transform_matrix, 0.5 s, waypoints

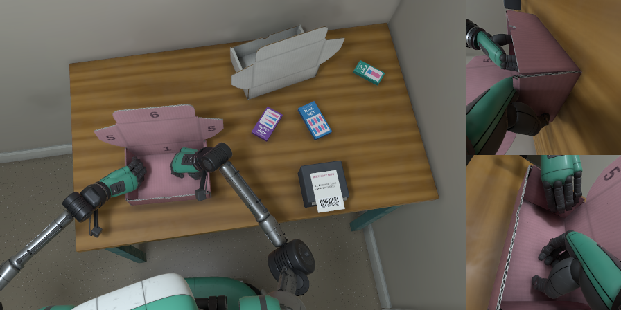R 496 -35 819, -2 -7 -100, 30 95 -7, 28, tips 15 25 124, 20 69 125, 4 68 125, -13 69 122, -28 71 109. L 514 143 831, 70 7 -71, -9 100 1, 13, tips 12 -42 123, 21 -70 124, 4 -69 124, -13 -70 121, -28 -73 109. Base. Camera 127 -153 2111, 31 -1 -95, -5 -100 0
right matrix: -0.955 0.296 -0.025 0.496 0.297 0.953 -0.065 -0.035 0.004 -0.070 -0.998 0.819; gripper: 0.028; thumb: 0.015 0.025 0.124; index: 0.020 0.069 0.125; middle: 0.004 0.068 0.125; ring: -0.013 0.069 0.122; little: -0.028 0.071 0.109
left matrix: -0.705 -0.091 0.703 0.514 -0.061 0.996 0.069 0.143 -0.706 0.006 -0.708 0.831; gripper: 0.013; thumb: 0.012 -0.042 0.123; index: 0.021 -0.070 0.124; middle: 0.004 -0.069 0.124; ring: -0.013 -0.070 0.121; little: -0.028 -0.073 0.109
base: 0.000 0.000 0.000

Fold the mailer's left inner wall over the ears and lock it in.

right matrix: -0.958 0.282 -0.047 0.493 0.285 0.952 -0.107 -0.040 0.015 -0.116 -0.993 0.797; gripper: 0.031; thumb: 0.015 0.026 0.124; index: 0.022 0.075 0.127; little: -0.027 0.071 0.109
left matrix: -0.696 -0.060 0.716 0.517 -0.046 0.998 0.040 0.142 -0.717 -0.005 -0.697 0.835; gripper: 0.001; thumb: 0.021 -0.077 0.102; index: 0.021 -0.055 0.120; middle: 0.004 -0.064 0.122; ring: -0.013 -0.072 0.122
